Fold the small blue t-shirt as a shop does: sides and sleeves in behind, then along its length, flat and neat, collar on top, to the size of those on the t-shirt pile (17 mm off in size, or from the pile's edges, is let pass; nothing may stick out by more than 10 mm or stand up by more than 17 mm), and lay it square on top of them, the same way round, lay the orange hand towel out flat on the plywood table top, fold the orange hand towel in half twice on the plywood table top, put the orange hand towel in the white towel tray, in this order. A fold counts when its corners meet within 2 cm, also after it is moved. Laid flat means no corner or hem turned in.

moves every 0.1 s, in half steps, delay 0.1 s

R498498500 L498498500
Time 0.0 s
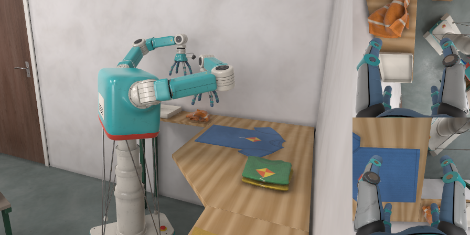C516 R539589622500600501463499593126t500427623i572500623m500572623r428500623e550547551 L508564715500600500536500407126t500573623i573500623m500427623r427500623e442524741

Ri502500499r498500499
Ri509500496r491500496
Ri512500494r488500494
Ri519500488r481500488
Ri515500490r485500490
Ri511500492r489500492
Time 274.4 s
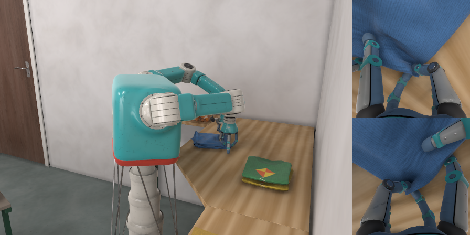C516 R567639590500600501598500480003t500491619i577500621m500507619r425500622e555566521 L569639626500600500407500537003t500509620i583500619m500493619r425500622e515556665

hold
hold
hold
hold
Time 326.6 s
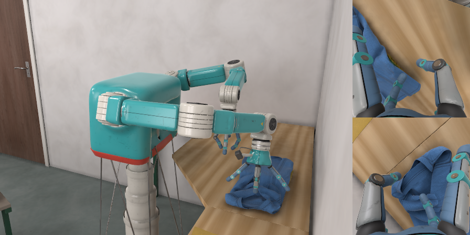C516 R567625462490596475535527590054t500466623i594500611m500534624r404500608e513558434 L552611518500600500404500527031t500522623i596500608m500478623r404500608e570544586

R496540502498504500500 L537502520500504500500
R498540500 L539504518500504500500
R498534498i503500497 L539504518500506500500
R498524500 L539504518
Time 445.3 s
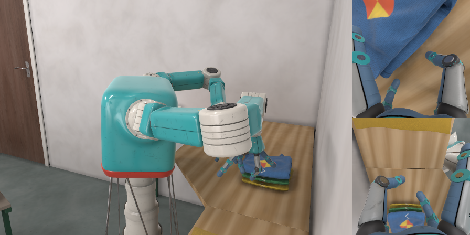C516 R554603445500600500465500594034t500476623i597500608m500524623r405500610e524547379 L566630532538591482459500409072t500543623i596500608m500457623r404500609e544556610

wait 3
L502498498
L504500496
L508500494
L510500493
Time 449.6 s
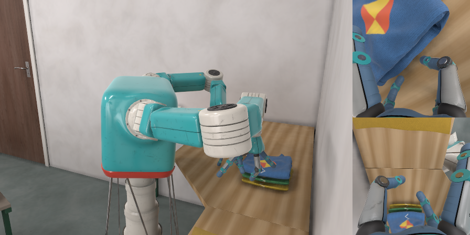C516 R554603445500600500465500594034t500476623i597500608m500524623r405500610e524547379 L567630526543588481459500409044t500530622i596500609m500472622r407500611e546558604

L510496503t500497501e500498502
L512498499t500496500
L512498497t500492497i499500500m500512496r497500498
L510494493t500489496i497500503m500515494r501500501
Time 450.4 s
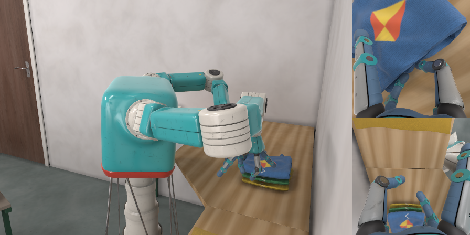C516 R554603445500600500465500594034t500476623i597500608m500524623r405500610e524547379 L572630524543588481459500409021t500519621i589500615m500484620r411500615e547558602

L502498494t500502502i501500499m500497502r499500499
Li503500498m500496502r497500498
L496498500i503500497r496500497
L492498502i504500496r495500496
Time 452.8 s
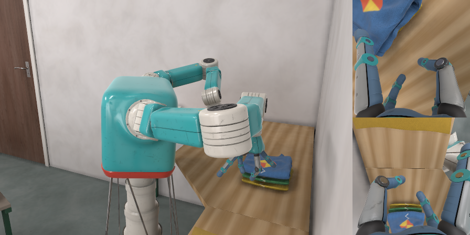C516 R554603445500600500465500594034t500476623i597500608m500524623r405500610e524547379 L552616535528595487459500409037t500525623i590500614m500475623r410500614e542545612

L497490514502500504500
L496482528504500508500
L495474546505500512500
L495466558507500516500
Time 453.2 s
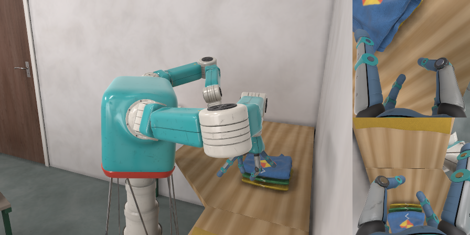C516 R554603445500600500465500594034t500476623i597500608m500524623r405500610e524547379 L551614540524596489459500409037t500525623i590500614m500475623r410500614e540543614

L496462564509502519500
L496462564509502521500
L494464564509500521500
L494466562509500519500
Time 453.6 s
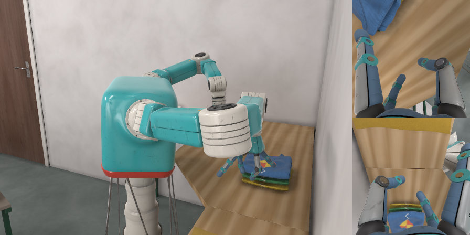C516 R554603445500600500465500594034t500476623i597500608m500524623r405500610e524547379 L550606555508600496459499409037t500525623i590500614m500475623r410500614e531538627

L497470552507500514500
L496478536505500510500
L497486518e490488507
hold
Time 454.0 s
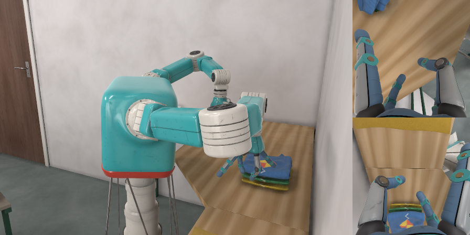C516 R554603445500600500465500594034t500476623i597500608m500524623r405500610e524547379 L550601563500600499459500409037t500525623i590500614m500475623r410500614e527536632

L500498500
hold
hold
hold
B499500502
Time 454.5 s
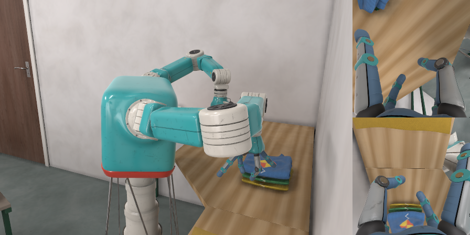C516 R554603445500600500465500594034t500476623i597500608m500524623r405500610e524547379 L550601563500600500459500409037t500525623i590500614m500475623r410500614e527535632

B497500509
B494500520
R498496502 L496496502 B491500532
B487501542
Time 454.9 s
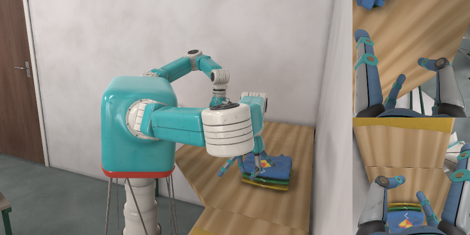C516 R555603447499600500462500593034t500476623i597500608m500524623r405500610e526547380 L548601565500600500461500408037t500525623i590500614m500475623r410500614e523535633

B484502550
L498498500 B482503560
B480504572
R500498502 L498498502 B478505582
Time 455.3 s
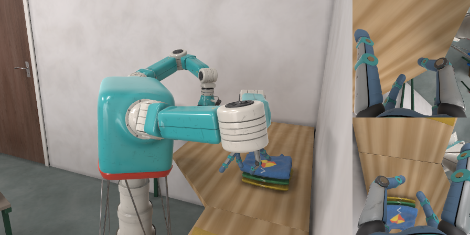C516 R556603457500600500450500587034t500476623i597500608m500524623r405500610e538547389 L532601573501600500474500403037t500525623i590500614m500475623r410500614e495535637

B476506592
R500498502 L498498500500498500500 B475507603
R500498502500498498500 B475509606
L500498502 B475510609
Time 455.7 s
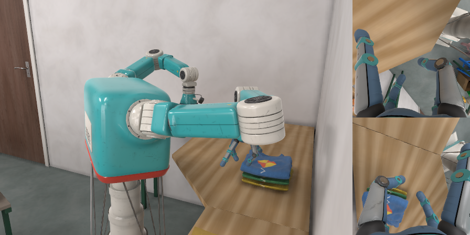C516 R555603470500600500436500577034t500476623i597500608m500524623r405500610e548547398 L512601581501600500491500400037t500525623i590500614m500475623r410500614e468535638

B475512609
B475514607
B475516602
B476518597
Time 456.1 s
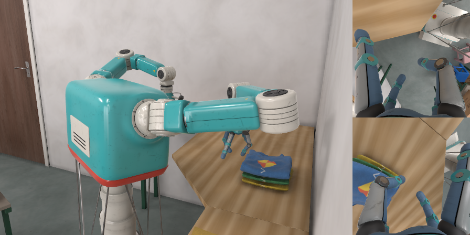C516 R553603489501600500420500560034t500476623i597500608m500524623r405500610e563547418 L486601587501600500514500401037t500525623i590500614m500475623r410500614e430535632

B479520589
B481522583
R500498500 L502498500 B483523576
B485525567
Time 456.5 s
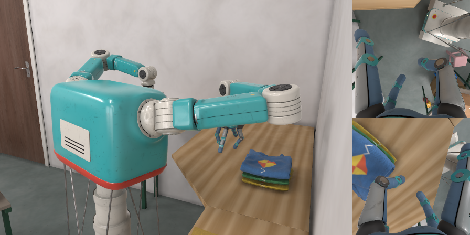C516 R549603503500600500410500544034t500476623i597500608m500524623r405500610e572547435 L465601587501600500532500405037t500525623i590500614m500475623r410500614e402535622

R500498498 B488527555
B492528540
B495529524
R500498500 L502498500 B500530514
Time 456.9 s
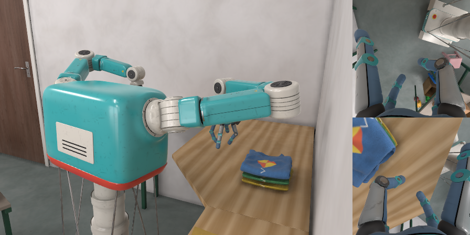C516 R546603516500600500405500531034t500476623i597500608m500524623r405500610e578547452 L451601587501600500545500410037t500525623i590500614m500475623r410500614e383535613

R500498496500502500500 L502498498500502500500 B507531516
B514532515
B520533521
B525533532
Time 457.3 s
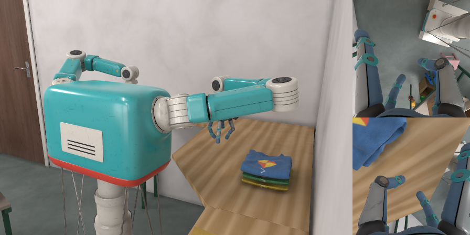C516 R546603532500600500402500522034t500476623i597500608m500524623r405500610e586547474 L445601593501600500553500415037t500525623i590500614m500475623r410500614e374535612

R500498502 B530535541
B535536548
B539537553
B542539556
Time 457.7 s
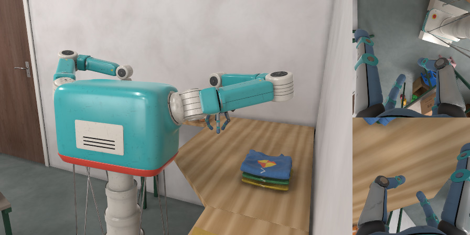C516 R545603565500600500400500504034t500476623i597500608m500524623r405500610e595547518 L434601606501600500568500426037t500525623i590500614m500475623r410500614e361535612

R498498502 B543540556
L498498500 B544542554
B543544549
B541545542
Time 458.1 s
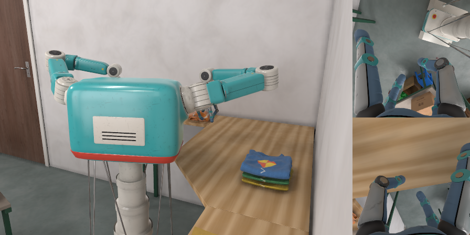C516 R536603604500600500402500481034t500476623i597500608m500524623r405500610e595547569 L419601619500600500583500444037t500525623i590500614m500475623r410500614e346535607

B538547533
B533548525
B527549515
R502496494 B520550503
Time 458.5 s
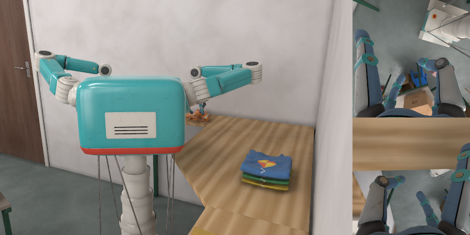C516 R526603628500600500405500467034t500476623i597500608m500524623r405500610e591547596 L408601627500600500590500456037t500525623i590500614m500475623r410500614e339535605

R502496494 B512551489
L502494494 B510552476
R502496494 B516551465
B526550450
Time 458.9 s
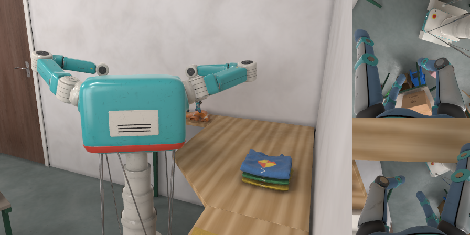C516 R523603636500600500407500463034t500476623i597500608m500524623r405500610e589547607 L404601630500600501592500460037t500525623i590500614m500475623r410500614e336535606

L502502508 B535549432
R502500500 B544547417
L502498500 B551543409
B557540402
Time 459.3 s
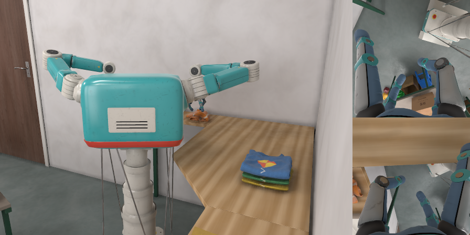C516 R530603641500600501404500473034t500476623i597500608m500524623r405500610e593547606 L412601647501600501587500451037t500525623i590500614m500475623r410500614e342535631

B560537396
R502496498 B562534395
L502498500 B561530399
B559527403
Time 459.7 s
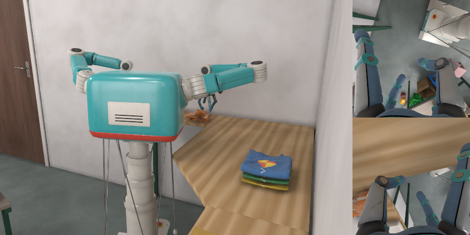C516 R548603647500600500400500496034t500476623i597500608m500524623r405500610e602546596 L435601681501600500573500432037t500525623i590500614m500475623r410500614e366535686

B553524410
B547522421
B539520432
R500498500 B528518444
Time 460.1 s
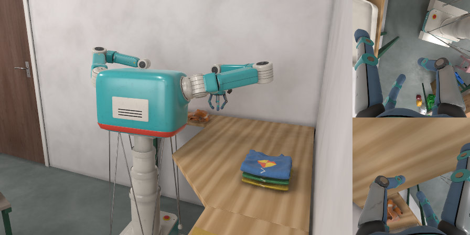C516 R562603649500600500401500514034t500476623i597500608m500524623r405500610e605546590 L456601702501600500560500420037t500525623i590500614m500475623r410500614e387535717

R498498498 L498496496 B516517458
L494494492 B507516466
B504515476
B504513480
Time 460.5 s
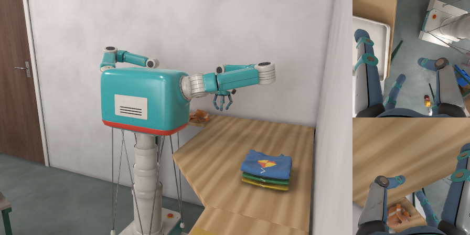C516 R566603645500600500402500522034t500476623i597500608m500524623r405500610e604547584 L465601707500600500553500415037t500525623i590500614m500475623r410500614e395535725

R500498504 B503513469
B503512460
B503511456
B504509449
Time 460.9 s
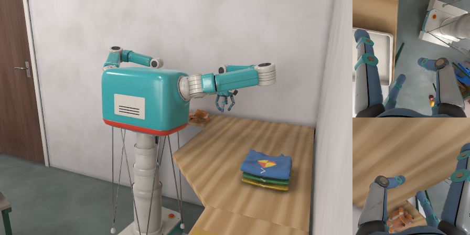C516 R569603638500600500405500530034t500476623i597500608m500524623r405500610e601547572 L473601707501600500546500411037t500525623i590500614m500475623r410500614e407535733

B505508441
R500498498 L502498500 B505507434
B505505428
R500498498 B506502425
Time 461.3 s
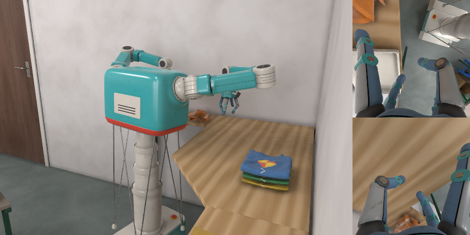C516 R572603625500600500410500543034t500476623i597500608m500524623r405500610e595547556 L487601707501600500533500406037t500525623i590500614m500475623r410500614e423535741

B507500421
L502498498 B508498416
B509496416
B509493417
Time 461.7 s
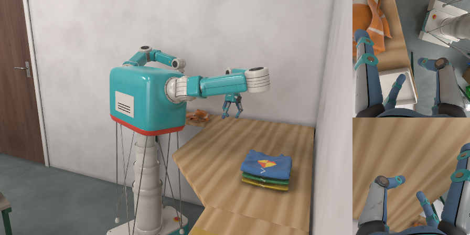C516 R572603603501600500422500562034t500476623i597500608m500524623r405500610e580547531 L508601702501600500511500401037t500525623i590500614m500475623r410500614e453535749

B509490419
R500498498 B509488423
B509485432
B509482437
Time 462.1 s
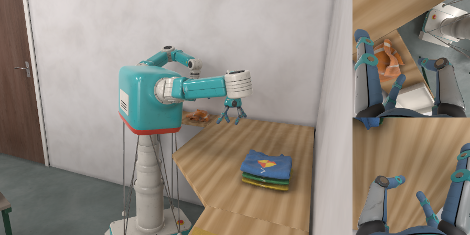C516 R567603577500600500441500581034t500476623i597500608m500524623r405500610e555547506 L532601690500600500484500401037t500525623i590500614m500475623r410500614e492535750

B508480440
B508477446
B508475450
B507473457
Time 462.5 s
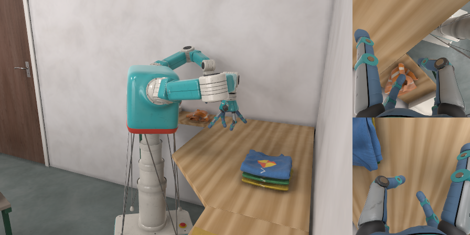C516 R558603558500600500462500592034t500476623i597500608m500524623r405500610e529547491 L550601676500600500461500408037t500525623i590500614m500475623r410500614e526535743

R502498500 B505471464
B505469470
B504467478
B502465485
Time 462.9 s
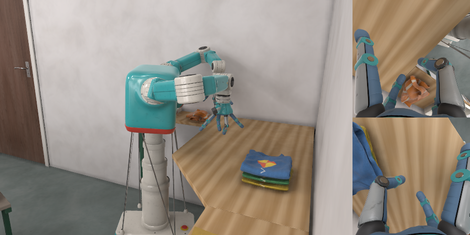C516 R549603545501600500478500598034t500476623i597500608m500524623r405500610e510547484 L562601663500600500446500416037t500525623i590500614m500475623r410500614e550535733

L498498502 B501464490
R496496502500500500500 L494496504500500500500 B500463493
B498463499
hold
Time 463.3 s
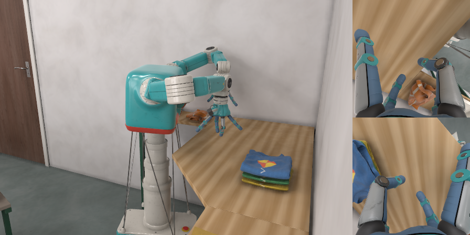C516 R547603541500600500485500599034t500476623i597500608m500524623r405500610e504547483 L567601657500600500441500419037t500525623i590500614m500475623r410500614e558535729

hold
hold
hold
hold
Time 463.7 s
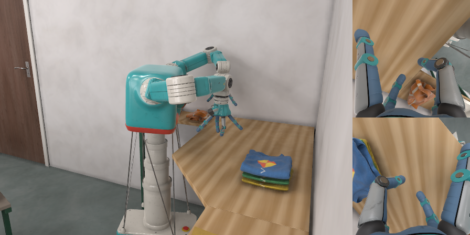C516 R548603541500600500484500599034t500476623i597500608m500524623r405500610e505547483 L567601658500600500441500419037t500525623i590500614m500475623r410500614e558535730

hold
hold
B500500502
B499500509
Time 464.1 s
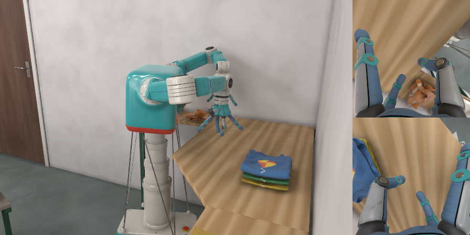C516 R548603541500600500484500599034t500476623i597500608m500524623r405500610e505547483 L567601658500600500441500419037t500525623i590500614m500475623r410500614e558535730

B496500515
B493500526
B493501542
R500496504 L498498504 B493502553
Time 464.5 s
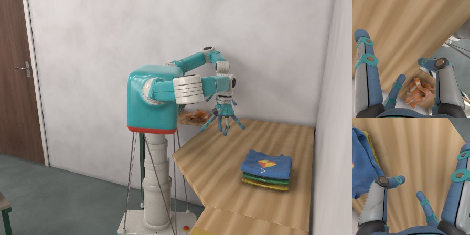C516 R552603544500600500479500598035t500476623i597500608m500524623r405500610e512547484 L564601662500600500446500416037t500525623i590500614m500475623r410500614e552535733

B493503564
R502498500 B493504572
R500498500 B494507574
L500498500 B494509579
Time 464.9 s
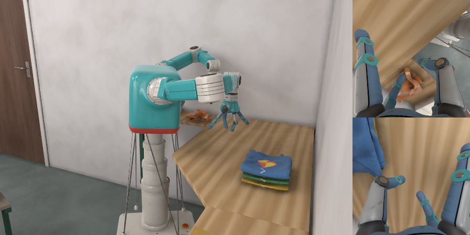C516 R562603559500600500460500592035t500476623i597500608m500524623r405500610e538547494 L552601677500600500463500407037t500525623i590500614m500475623r410500614e523535746

B493510584
B493512583
R498498500 L498496500 B493515584
B495517582
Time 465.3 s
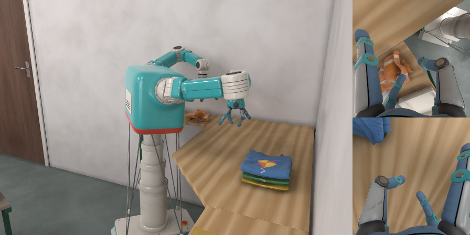C516 R571603575500600500444500583035t500476623i597500608m500524623r405500610e557547505 L539601689500600500481500402037t500525623i590500614m500475623r410500614e501536751

B495519577
B496521565
B496523552
R500498500 L502498500 B497525540
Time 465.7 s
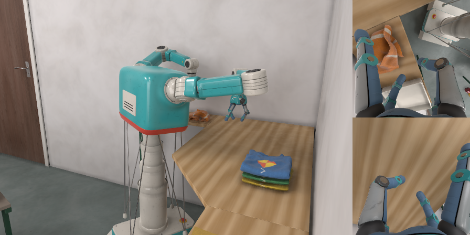C516 R577603595500600500428500570035t500476623i597500608m500524623r405500610e578547523 L523601700500600500501500400037t500525623i590500614m500475623r410500614e474535753

R500498498 B497527528
B498528513
R498498496 B493529498
L498496498 B483530479
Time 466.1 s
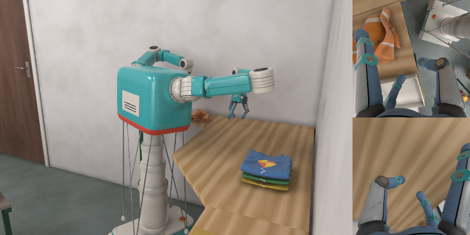C516 R580604604500600500423500563035t500476623i597500608m500524623r405500610e586547532 L517601704500600500509500400037t500525623i590500614m500475623r410500614e463536752

B469528477
R494494496 B458525474
L496498498 B451523465
B448520460
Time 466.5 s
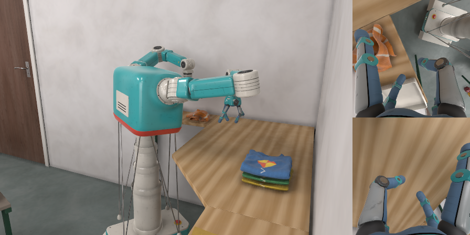C516 R565603584500600500432500574035t500476623i596500608m500524623r405500610e561547511 L517601692500600500495500400037t500525623i590500614m500475623r410500614e470535747

B449517460
R500498500 B453514463
B462511475
B475509489
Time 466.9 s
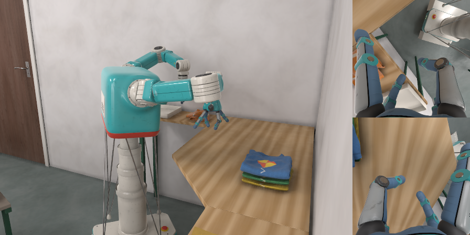C516 R535603556500600500447500585035t500476623i596500608m500524623r405500610e515547484 L508601672500600500477500403037t500525623i590500614m500475623r410500614e474536734

R506500502 B489509503
B503509503
B517508483
B529507453
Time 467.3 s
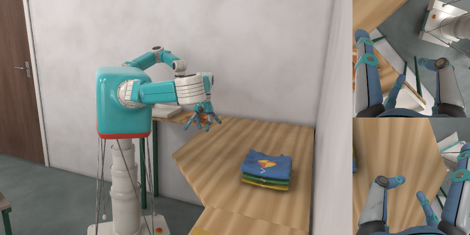C516 R533603556500600500447500585035t500476623i596500608m500524623r405500610e517547486 L506601671500600500477500403037t500525623i590500614m500475623r410500614e472536734

R500500496 B538505425
L502498496 B545502409
R500498498 B548500403
B548497408
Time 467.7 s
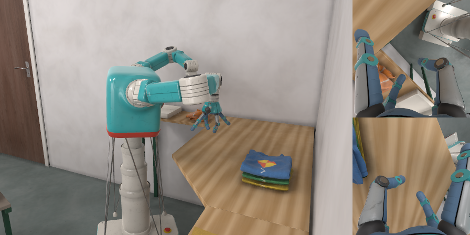C516 R540603549500600500457500590035t500476623i596500608m500524623r405500610e515547481 L526601667500600500466500406037t500525623i590500614m500475623r410500614e499536733

B544495421
B537493443
R500498500 B525491470
L496496502 B513489497
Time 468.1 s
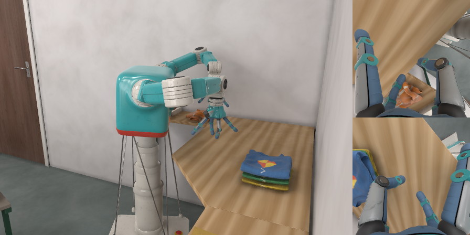C516 R541603532500600500480500598035t500476623i596500608m500524623r405500610e500547472 L556601649500600500445500417037t500525623i590500614m500475623r410500614e544536720

R496496504 L492494506
hold
hold
R500498500
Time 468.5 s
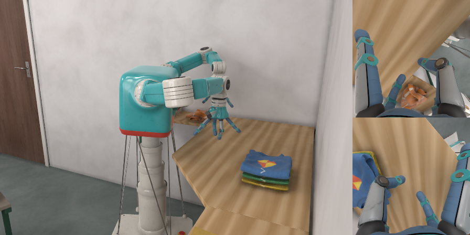C516 R544603531500600500481500598035t500476623i596500608m500524623r405500610e502547472 L559601649500600500444500417037t500525623i590500614m500475623r410500614e549535720

hold
hold
hold
hold
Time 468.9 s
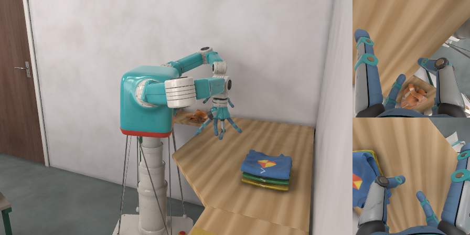C516 R545603531500600500480500598035t500476623i596500608m500524623r405500610e504547472 L560601649500600500444500417037t500525623i590500614m500475623r410500614e549535720

hold
L495498520 B500500500
L488498543
L482500569500502500500
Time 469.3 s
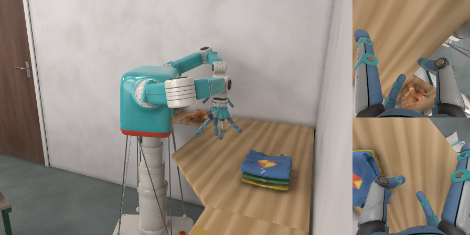C516 R545603531500600500480500598035t500476623i596500608m500524623r405500610e504547472 L560601650500600500444500417037t500525623i590500614m500475623r410500614e548536721

L471500586
R492496500 L469502590
L473506589
L473506587502502500500
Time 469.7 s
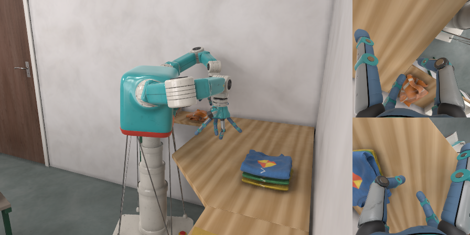C516 R545603532500600500480500598035t500476623i596500608m500524623r405500610e504547472 L555602667500600499444500417037t500525623i590500614m500475623r410500614e535537737

L471506584
L469508582
L471510581
L472510577
